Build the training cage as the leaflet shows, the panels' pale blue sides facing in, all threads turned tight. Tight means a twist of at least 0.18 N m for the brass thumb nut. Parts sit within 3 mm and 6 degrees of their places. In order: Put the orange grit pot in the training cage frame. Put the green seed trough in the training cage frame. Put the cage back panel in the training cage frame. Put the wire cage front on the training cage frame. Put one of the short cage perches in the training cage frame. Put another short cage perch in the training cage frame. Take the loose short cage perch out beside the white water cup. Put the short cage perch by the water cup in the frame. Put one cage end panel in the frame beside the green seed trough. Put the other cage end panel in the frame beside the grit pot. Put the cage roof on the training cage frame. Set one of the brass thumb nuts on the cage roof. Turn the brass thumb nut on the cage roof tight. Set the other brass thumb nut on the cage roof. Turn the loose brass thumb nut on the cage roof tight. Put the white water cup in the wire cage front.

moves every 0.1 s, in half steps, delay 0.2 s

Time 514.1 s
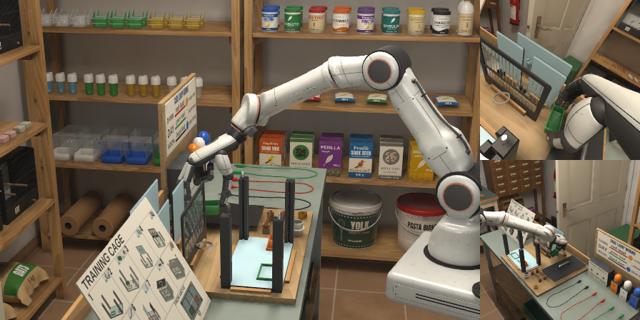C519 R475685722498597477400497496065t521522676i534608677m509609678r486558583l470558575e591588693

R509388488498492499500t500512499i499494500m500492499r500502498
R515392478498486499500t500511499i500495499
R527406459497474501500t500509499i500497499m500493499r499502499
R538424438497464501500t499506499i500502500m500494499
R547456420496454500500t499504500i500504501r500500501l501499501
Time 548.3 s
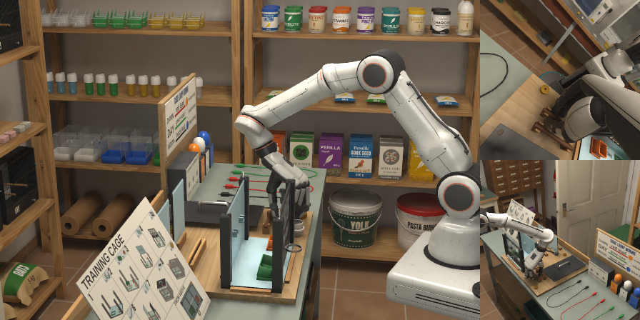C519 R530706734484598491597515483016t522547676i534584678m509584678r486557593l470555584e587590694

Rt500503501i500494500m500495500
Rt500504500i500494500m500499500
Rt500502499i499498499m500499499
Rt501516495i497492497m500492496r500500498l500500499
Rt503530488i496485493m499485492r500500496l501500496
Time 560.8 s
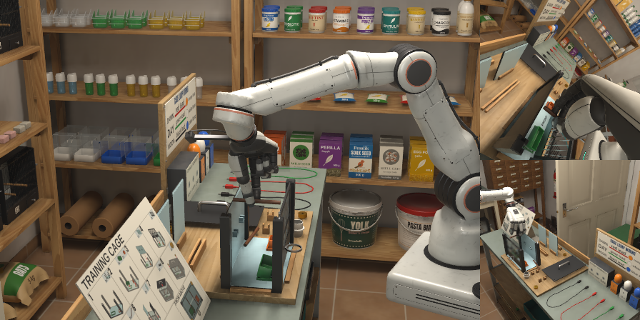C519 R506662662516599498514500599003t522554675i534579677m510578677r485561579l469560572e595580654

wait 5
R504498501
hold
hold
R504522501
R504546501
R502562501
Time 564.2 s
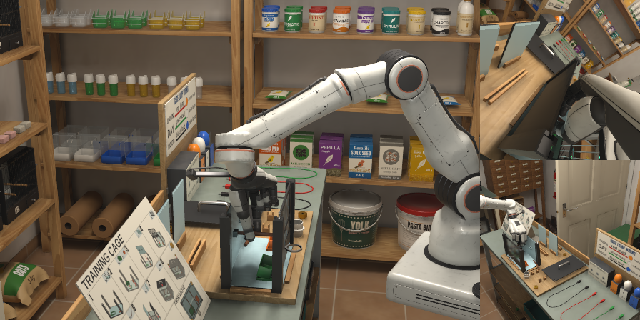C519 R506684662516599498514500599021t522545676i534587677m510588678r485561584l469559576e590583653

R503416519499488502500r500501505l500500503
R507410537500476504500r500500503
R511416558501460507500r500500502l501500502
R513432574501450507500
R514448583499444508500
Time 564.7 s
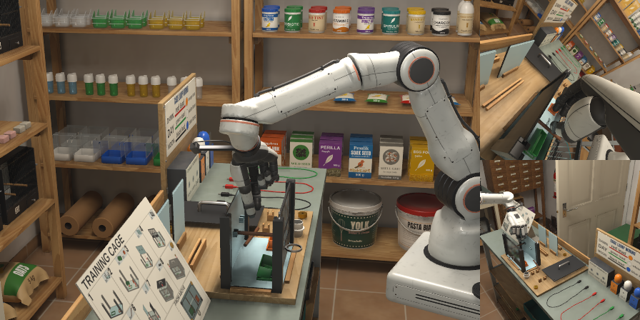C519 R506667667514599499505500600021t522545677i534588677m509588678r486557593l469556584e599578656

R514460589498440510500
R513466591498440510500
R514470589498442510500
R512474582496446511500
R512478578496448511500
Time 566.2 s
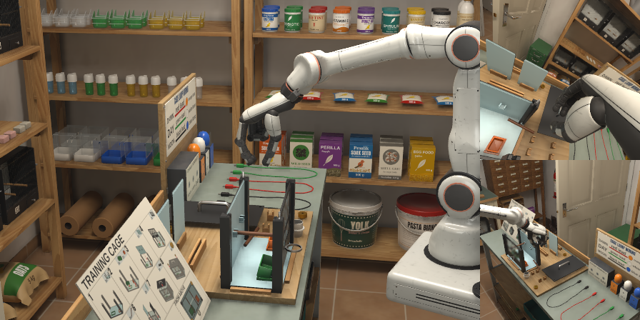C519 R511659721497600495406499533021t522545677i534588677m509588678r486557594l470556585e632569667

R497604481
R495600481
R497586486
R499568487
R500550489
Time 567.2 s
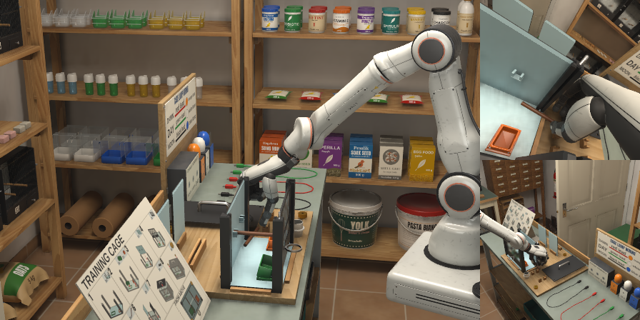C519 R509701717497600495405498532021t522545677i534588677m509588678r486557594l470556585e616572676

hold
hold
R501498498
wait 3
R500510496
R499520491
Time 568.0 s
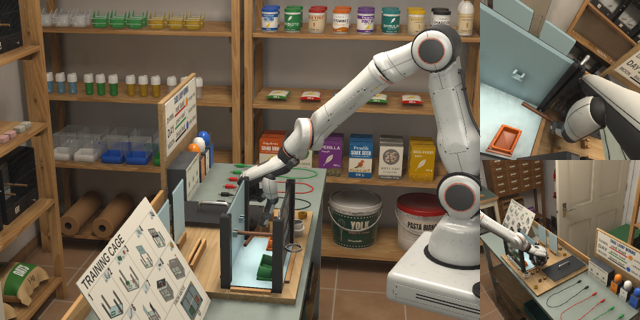C519 R509701716497600495405498532021t522545677i534588677m509588678r486557594l470556585e616572676

R501522492
R500516496t500503500i499499501m500498500
R501514498500500500500t500505500i499497501m500495500
R501516498t500505500i500495500
Rt500505500i500494500m500495500
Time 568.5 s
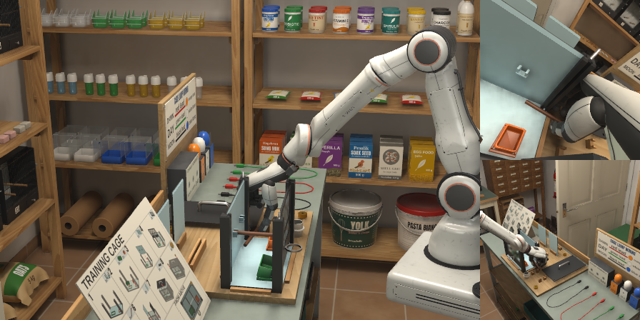C519 R509705715497600495405498532020t522546677i534588678m509587678r486557594l470556585e613573677

R503500499t500505500i500494500m500495500
Rt500505500i500494500m500495500
R503498499t500501500i500498500m500499500
Rt501515495i498492497m500494497r500500498l500500498
Rt503530488i497486494m499487493r500500496l500500496
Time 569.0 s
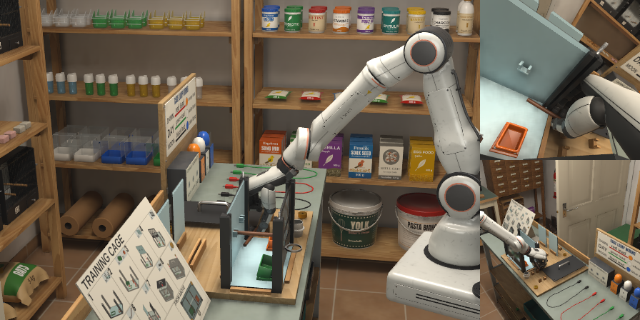C519 R509707715497600495405499532007t522552677i534581679m509580678r486557594l470556585e612574678

Rt504540481i496480491m499482490r500500496l501500496
R504492501r500500496l501501496
R506482502t504539482i495479491m498480490r500500496l501501496
R512466507r500500496
R521456513r500501496l500501497
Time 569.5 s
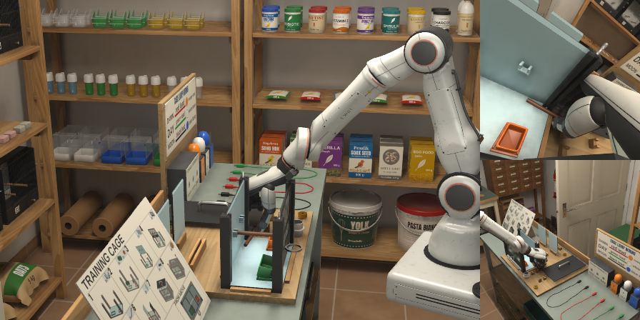C519 R509707715497600495405499532003t522555676i534579678m510580678r486557589l470556580e612574677

R532456523501498503500t505539482m499481490r499501496l500501497
R542464536501494507500
R545480539501490509500r499501497l500501497
R542494540503490510500
R544500546503490510500
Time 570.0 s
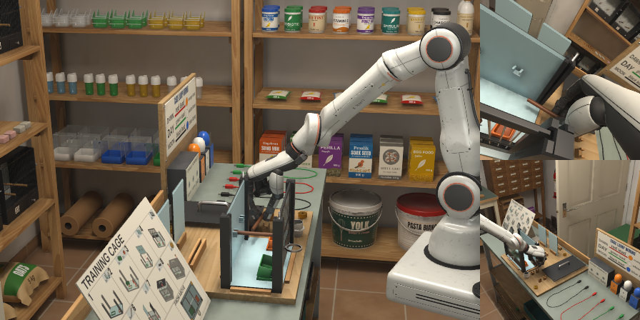C519 R515697720494600496405495530003t521555676i533579678m507579678r486557583l470558575e622571674

R548502552502488512500r500502498l500501499
R549508550503488514500
R537520536503492510500
R520528521500496504500r500502499
R508526507
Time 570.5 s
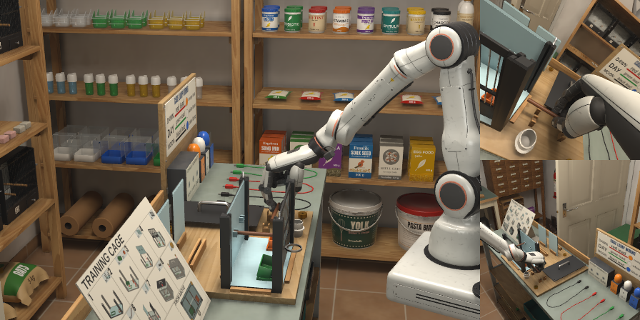C519 R527696733482598497403483520003t521555676i533579678m507579678r486560580l469559573e625571677

R504516501
R501506498
hold
hold
R503502499500498500500
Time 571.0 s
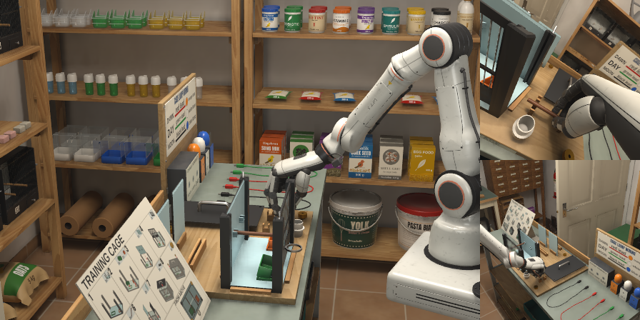C519 R529702735480598497403481518003t521555676i533579678m507579678r486561579l469560572e622572682

R503504497500496500500
R503506499
R503508499500498500500
R503508499
R503508499
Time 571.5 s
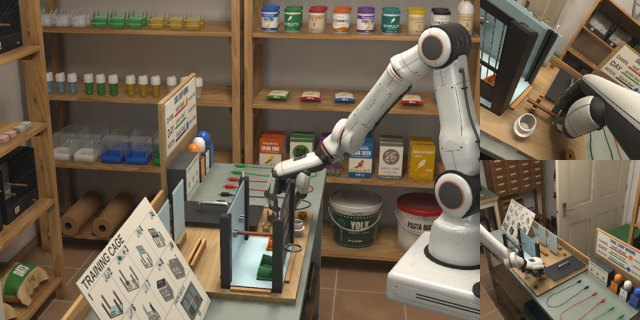C519 R529703735481598496403481516003t521555676i533579678m507579678r486561579l469560572e622572682

R502510501
R500510500
hold
R503500499
hold
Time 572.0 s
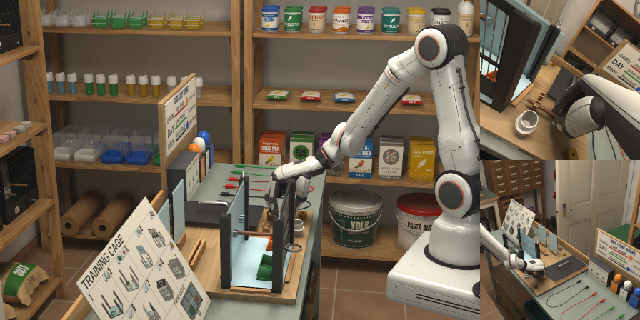C519 R529705735481598496403481516003t521555676i533579678m507579678r486561579l469560572e620573684

Rt504538482
Rt503529488i498484494m500486493
Rt501510497i499495498m500495498
R500496500t500499500i499500500m500501500
Rt500499500i499501500
Rt500499500i500502500m500502500
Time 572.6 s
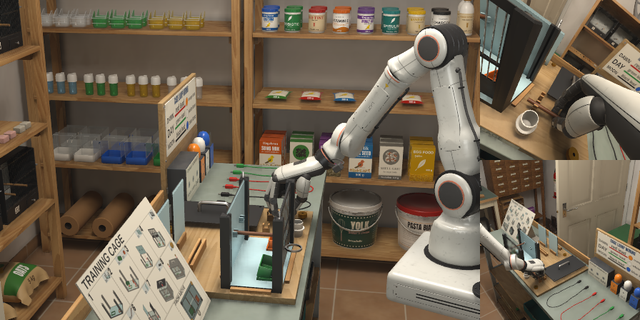C519 R530706735481598496403481516005t521554676i533580678m507580678r486561579l469560572e620573684

Rt500499500i500502500m500502500
Rt500495500i500505500m500506500r500499502l500499502
Rt500493500i500505500m501506500l500500504
Rt500495500i501504500m501503500r500497508l500499505
R503494499r500498505l501497508
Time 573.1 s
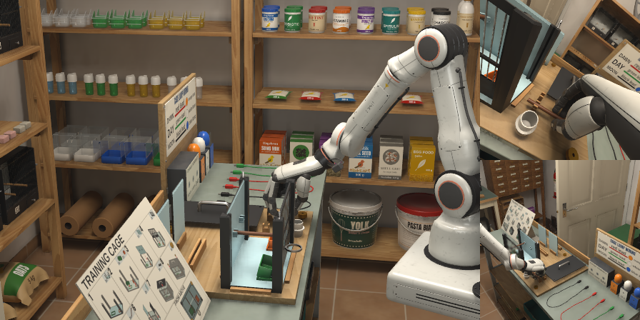C519 R529705735481598496403481516015t521549677i533585678m507585678r486560581l468559574e620573684

R503470499r500496506
R503440499500502500500r500497505l501499503
R502412501500508500500l501500502
R501402498501514498500t500498500i500502500m501503500r500500503l501500502
R500422496501520498500t500497500i500503500r500501502
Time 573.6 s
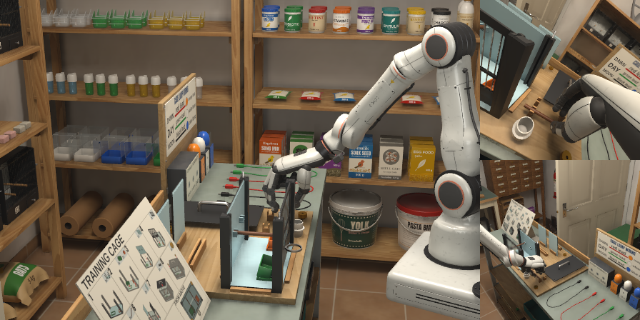C519 R530696735480598497403481517020t521545677i534587678m508587678r486555590l469556582e624571680

R500452496501526498500l500499501
R501468498499528497500m500501500r500501502
R501470498501528496500
R499478497501522498500
R499490497500516500500
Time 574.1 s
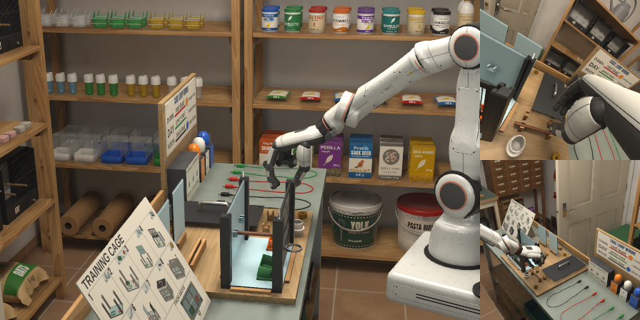C519 R530680735482598501409483538026t521543677i534590678m509590678r486556593l469555584e636569666

R500500500501512498500
R501502498501512498500
R503502499501512498500
R503500499500510500500
R501500498500510500500
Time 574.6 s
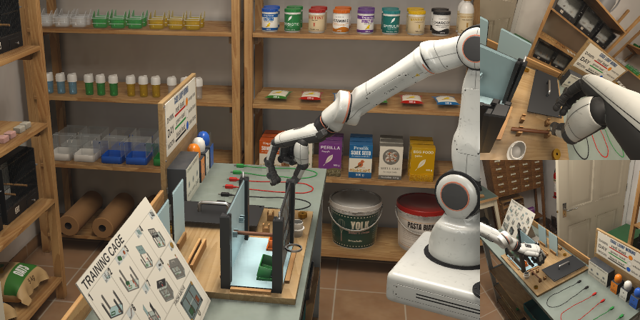C519 R530679735484599504416484551026t521543677i534590678m509590678r486557594l469555584e639569663

R500500500501512498500
R500500500501512498500
R501500498500510500500
R501500498500510500500
R500500500500512500500
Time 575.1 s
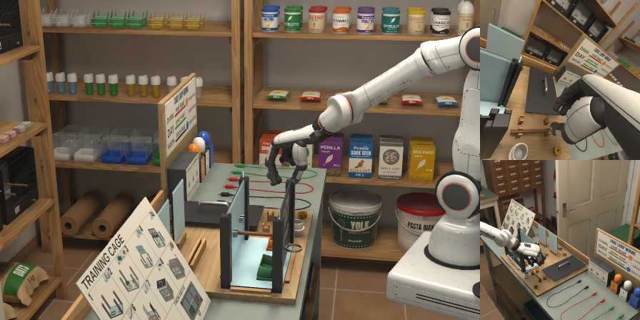C519 R530679734485599506421485560026t521543677i534590678m509590678r486557594l469555584e640569662

R500502500499514497500
R501502498501514498500
R500500500501514498500
R500500500500516500500
R500502500500516500500
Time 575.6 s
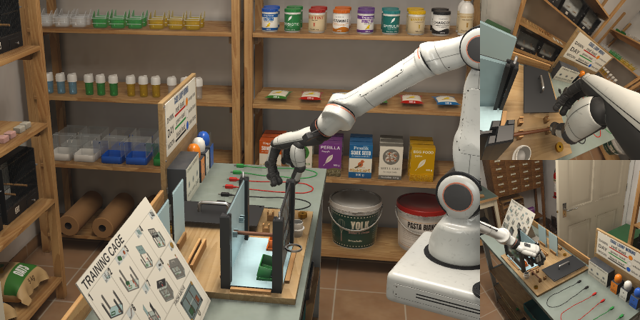C519 R530680734487599507429486568026t521543677i534590678m509590678r486557594l469555584e640569662

R502504501501514498500
R500502500501514498500
R500502500501516498500
R501506498499526497500
R499510497499546497500
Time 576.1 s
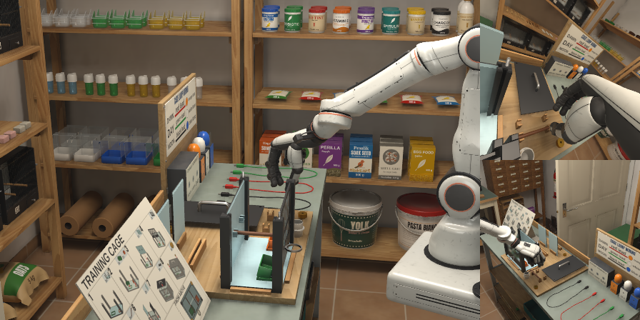C519 R529680734489599509439486578026t521543677i534590678m509590678r486557594l469555584e639569663

R497512497500560496500
R497514497498564495500
R496516499496564494500
R496518499496566494500
R499518497495566496500
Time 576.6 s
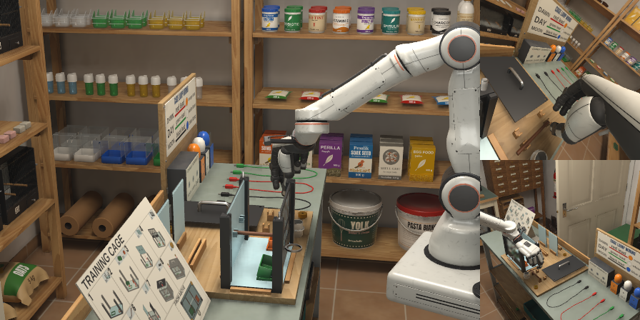C519 R529683734497599511483489598026t521543677i534590678m509590678r486557594l469555584e628569667

R499516497495564496500
R501516498493564495500
R501516498493564497500
R501516498493564497500
R501516498492564499500
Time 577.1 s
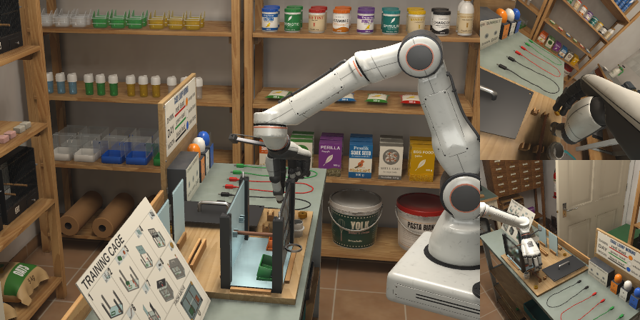C519 R529688733505600506543492590026t521543677i534590678m509590678r486557594l469555584e606575673

R500518500492564499500
R502516501494564500500
R503518499493566501500
R504516500492566503500
R504516500492564503500
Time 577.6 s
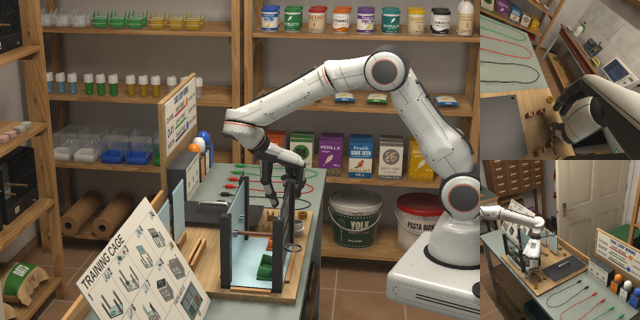C519 R529692732507600498587495549026t521543677i534590678m509590678r486557594l469555584e588585681

R503518499494564504500
R503522499494556504500
R504526500494546504500
R504522500497530503500
R503510499499514504500
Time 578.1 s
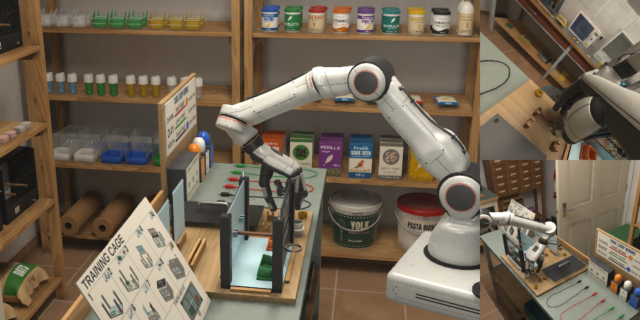C519 R529697732501600492600499493026t521543677i534590678m509590678r486557594l469555584e581594691

hold
hold
hold
R502512501
R502524501t501503500i500496500m500497500
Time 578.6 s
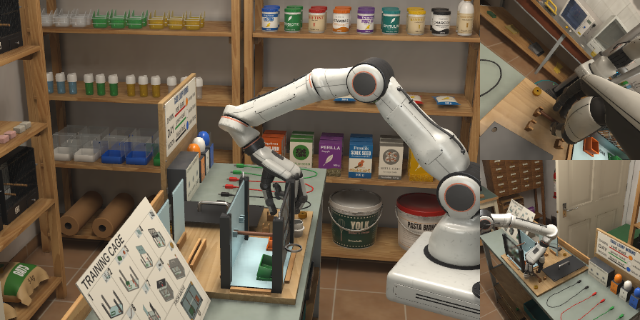C519 R529699731498600491599500483026t521543677i534590678m509590678r486557594l469555584e581596694

R503528499t501505500i500493500m500495500
R502522501500498500500t500505500m500495500
R503512499t500504500i500493499m500495500
Rt500504500i500493500m500495500
Rt500504500i500494500m500495500
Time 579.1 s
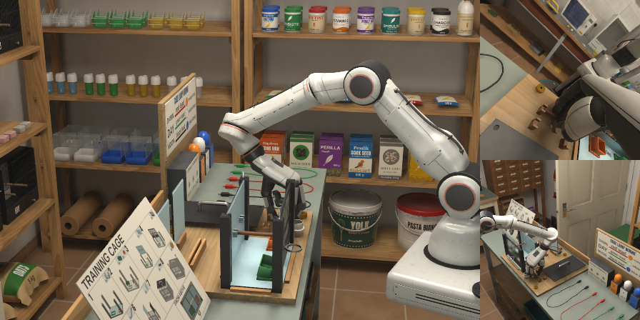C519 R529705732499600491599500484015t521548677i534584678m509585678r486557594l469555584e579597694

Rt500504500i500494500m500494500
Rt499500500i500499499m500494500
Rt500507498i499494498m499497498r500501499
R502498501t502523492i497487495m499491494r500501497l501501497
R502486501t504536485i495481492m499484491r500500496l501501496
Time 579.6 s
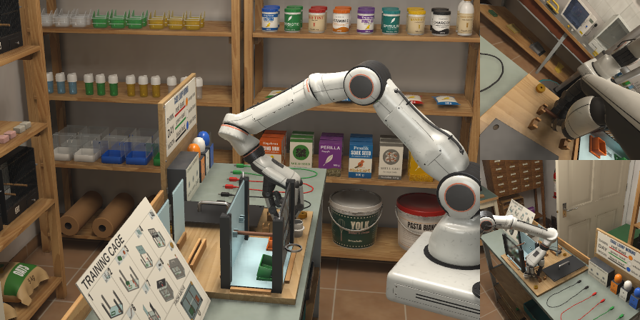C519 R529705731499600491599500484007t521550677i534579679m509578679r486557594l469555584e579597694

R502470501t505540482i495479491m499482491r500500496
R500442500500496500500i495479491r499500496l501501496
R500418500500492500500r499500496
R498398499500478500500m497482490r500501496l501501497
R496392499500466500500r500501496l500501497
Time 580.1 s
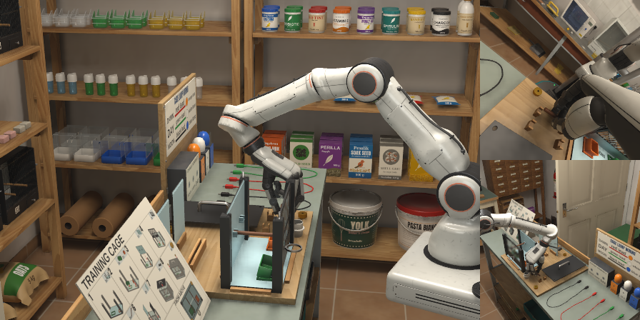C519 R528696732499600491599500486003t521553676i534577678m511578678r486557588l470557579e581595693

R493390497501458498500
R493392497501454498500r500501496l500501497
R494392493501452498500
R493394486501450498500r499501497l500501498
R482418463501444498500
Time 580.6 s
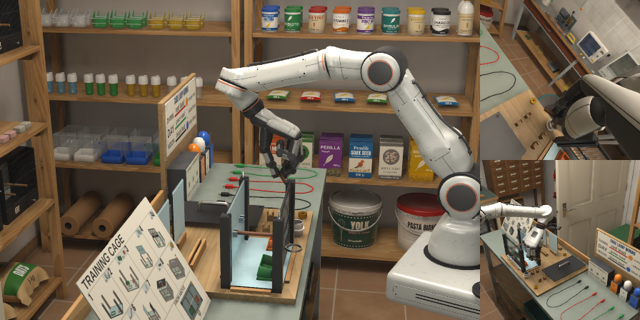C519 R527667731501600490598501521003t521553676i533577678m510578677r486558582l469558574e588587686

R473448438501438498500r499502499l500501499
R468478412503436499500
R465498400502438501500
R464508395500442500500
R464510395500440500500
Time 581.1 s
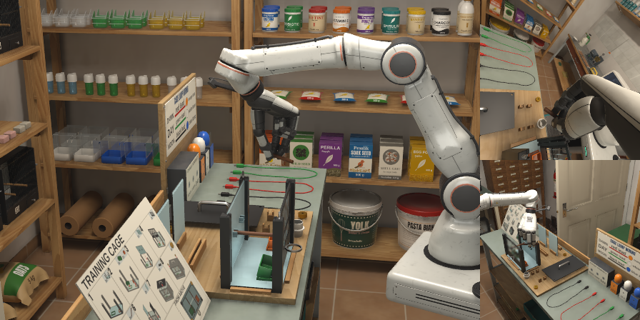C519 R520652716507600493572500570003t521553676i533577678m510578677r485560580l469560572e596580674

R466512396499440502500
R468518401499444504500
R476526426499458504500
R486532454497474501500
R495526481497488501500
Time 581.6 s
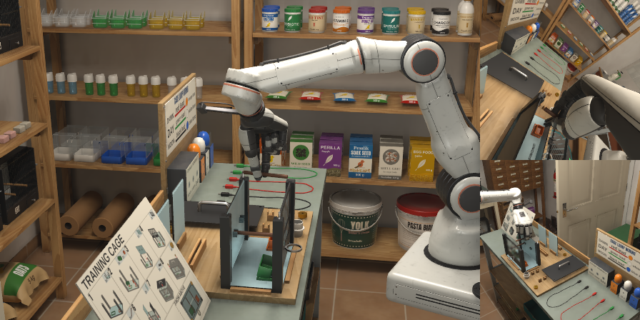C519 R510656689510600498525499597003t521553676i533577678m510578677r485560580l469560572e603576663

R500516496
R504506501
hold
hold
hold
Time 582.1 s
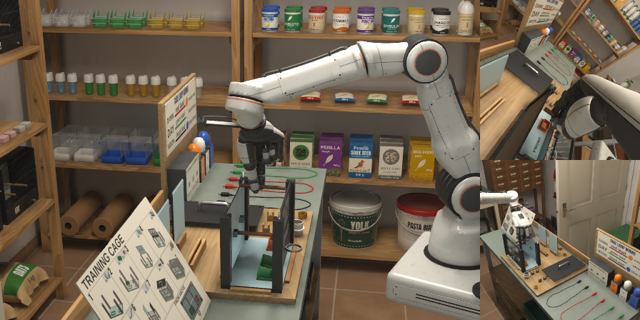C519 R509662684510600499517500599003t521553676i533577678m510578677r485560580l469560572e603576661

hold
hold
R503498503
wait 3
R504502501
R504504501
R502504501498502499500
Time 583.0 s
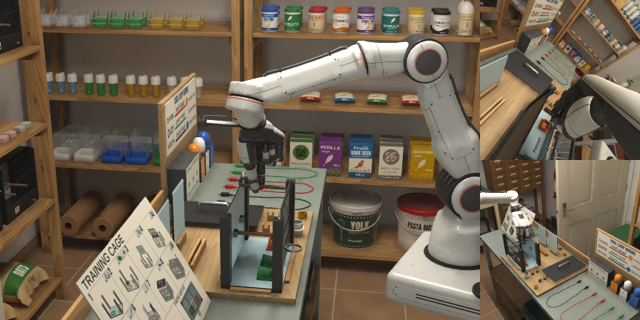C519 R509662685509600498517500599003t521553676i533577678m510578677r485560580l469560572e603576661

R502504501
R502508501
R504508501
R504504501
hold
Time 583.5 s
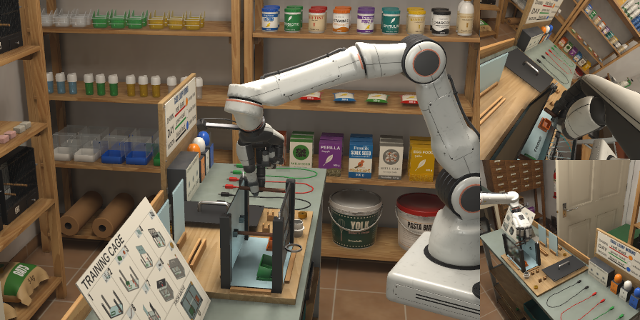C519 R509664685510599497518501598003t521553676i533577678m510578677r485560580l469560572e603576661

hold
R504522501
R504546501
R504562501
R502560501500500500500t506538483m497481490r500501499
R504550501
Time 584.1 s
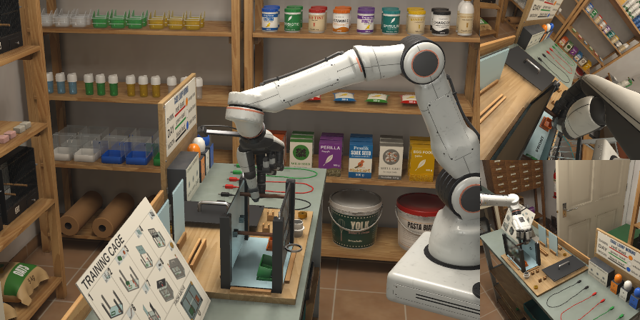C519 R509670685510599498518501598003t521553676i533577678m510578677r485560580l469560572e601577661

R504536501
R504522501
R502516501
R502514501
R502514501
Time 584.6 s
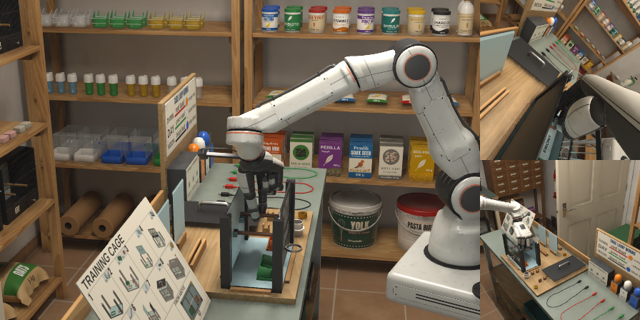C519 R509682685510599498518500598003t521553676i533577678m508578677r486561579l469560572e598578661

R504510501
hold
hold
hold
R502498501t505533486i497483493m500485492
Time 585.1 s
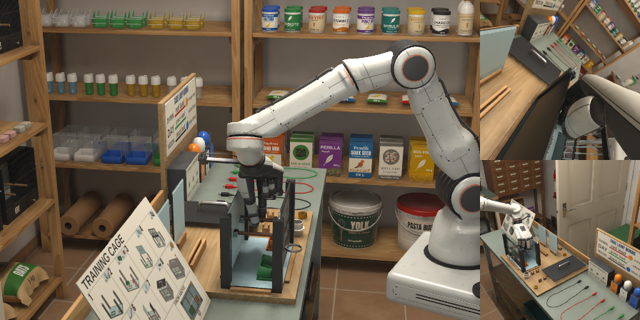C519 R509685685510599498518500598003t521553676i533577678m508578677r486561579l469560572e597579661

Rt502514495i499493497m500493497
Rt500499500i499500500m499500500
R504498500t500499500i499501500m499501500
Rt500499500i499502500m500502500
Rt500499500i500502500m500502500
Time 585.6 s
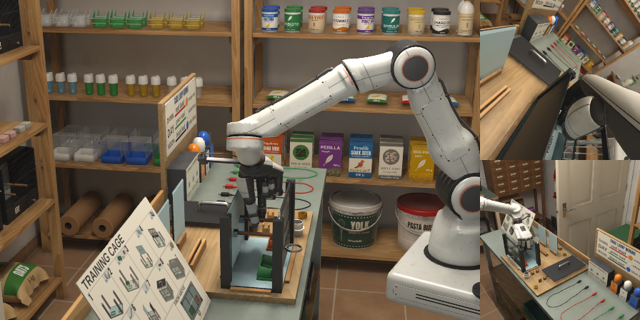C519 R509685685510599498518500598005t521551676i534578678m508578678r486561579l469560572e596579661

Rt500497500i500505500m500504500r500500501l500500501
Rt500493500i500509500m500508500r500499502l500500504
Rt500495500m501506500r500497509l501497507
Rt500498500m501504500r500498506l502496508
R502492501i501501500
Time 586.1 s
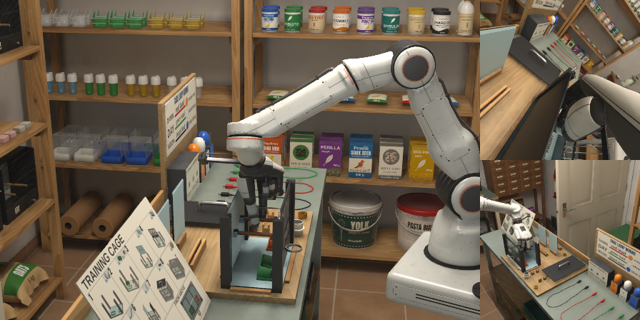C519 R509685685510599498518500598016t521547676i533584678m508584678r486560581l468560574e597579661

R502470501r500498505l500500502
R502444501l500500503
R500420500500496500500r500499504
R494404498500492500500r500501502
R485400494502486501500r500501502l501500501
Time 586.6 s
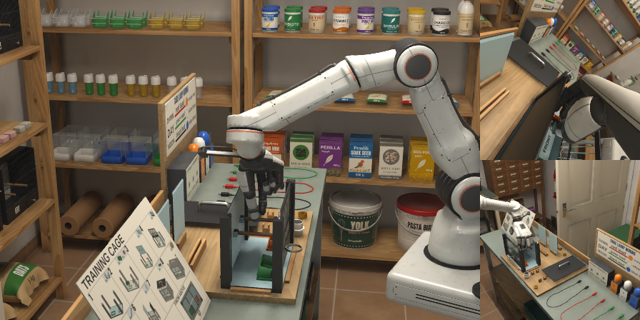C519 R509679685510599498518501598022t521545676i534588678m509588678r486556591l469556582e599578661

R472406489501478503500t500499500i500501499m500502500
R453424483501462503500
R437444479501450503500i500501500
R429474474503444503500
R427498473502440505500
